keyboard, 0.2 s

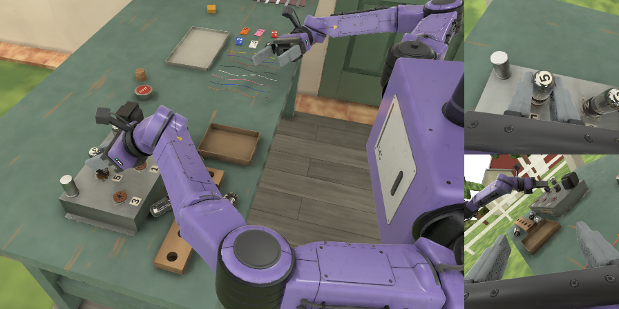R 102 573 919, -71 7 -70, -62 41 67, 94. L -294 594 562, -80 57 19, 24 1 97, 27. Camera 697, 0 72 69, 100 0 0

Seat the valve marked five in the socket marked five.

L> x10
